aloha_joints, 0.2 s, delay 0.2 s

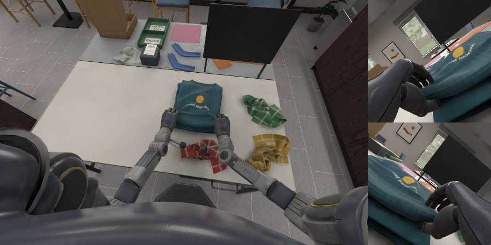R joints 66 23 -122 64 -95 -38 134, 511 -103 870, 63 11 -77, 75 13 64, 35, tips 15 22 125, 21 72 125, 4 72 125, -13 72 121, -27 74 109. L joints 8 -6 -19 65 -162 -19 163, 511 114 871, 64 -7 -77, -76 8 -64, 35, tips 15 -22 125, 21 -72 126, 4 -72 125, -13 -72 122, -28 -74 109. Torso joints 770. Base. Head 8 62. Camera 96 9 1612, 46 7 -88, 14 -99 0
[0.133, -0.098, -0.334, 1.127, -2.833, -0.328, 2.840, 0.36, 0.015, -0.022, 0.125, 0.021, -0.072, 0.126, 0.004, -0.072, 0.125, -0.013, -0.072, 0.122, -0.028, -0.074, 0.109, 1.154, 0.406, -2.129, 1.120, -1.654, -0.660, 2.332, 0.36, 0.015, 0.022, 0.125, 0.021, 0.072, 0.125, 0.004, 0.072, 0.125, -0.013, 0.072, 0.121, -0.027, 0.074, 0.109, 0.770, 0.000, 0.000, 0.000, 0.141, 1.081]

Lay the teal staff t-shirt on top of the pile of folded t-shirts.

[0.022, -0.113, -0.236, 1.140, -2.803, -0.334, 2.820, 0.41, 0.015, -0.019, 0.125, 0.021, -0.074, 0.125, 0.004, -0.074, 0.125, -0.013, -0.075, 0.122, -0.028, -0.076, 0.109, 1.185, 0.412, -2.168, 1.134, -1.649, -0.670, 2.329, 0.42, 0.015, 0.019, 0.125, 0.021, 0.074, 0.125, 0.004, 0.075, 0.125, -0.013, 0.074, 0.121, -0.027, 0.078, 0.109, 0.770, 0.000, 0.000, 0.000, 0.141, 1.080]
